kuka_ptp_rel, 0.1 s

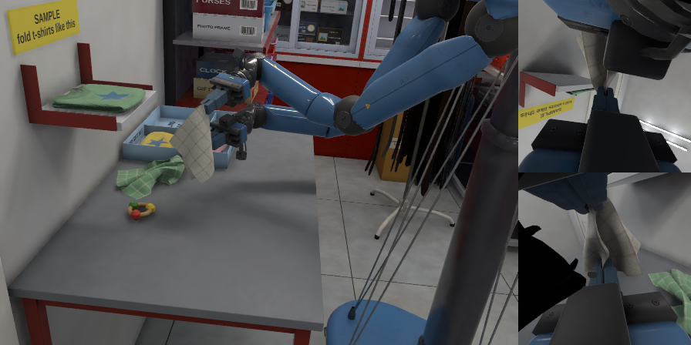R joints -11 19 76 75 -51 -76, 658 62 983, 49 86 -14, 87 -50 1, 6. L joints -36 41 66 -74 -101 -103, 656 57 1088, 48 82 -31, -87 50 -2, 4. Torso joints 686. Base. Camera 457 1141 1443, 5 -90 -43, -99 -8 7

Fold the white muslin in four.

R: PTP_REL {A1 0.02, A2 0.05, A3 0.09, A4 -0.11, A5 -0.05, A6 0.18}
R: GRIP(5.6)
L: PTP_REL {A1 0.02, A2 0.09, A3 0.00, A4 -0.01, A5 -0.01, A6 -0.10}
L: GRIP(6.4)
